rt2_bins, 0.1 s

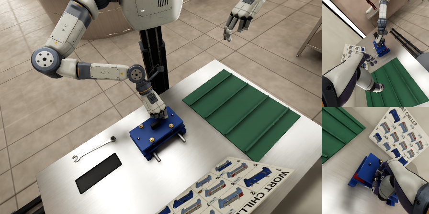R 474 -116 83, 0 0 -100, 95 31 1, 5, tips 14 33 107, 18 61 109, 7 45 63, -10 43 56, -22 42 51. L 388 244 347, 0 0 -100, -37 93 0, 70, tips 15 -5 125, 24 -89 125, 6 -89 125, -10 -40 66, -22 -40 59. Base. Camera 898 -171 745, -57 9 -82, 29 95 -10

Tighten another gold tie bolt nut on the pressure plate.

0 128 128 128 128 128 137 226 127 125 128 128 130 127 128 128 128 128 128 128 128 128 128 128 128 128 128 128 128 68 128 128 128 128 128 128 128 128 128 128 128 128 128 128 128 128 128 128
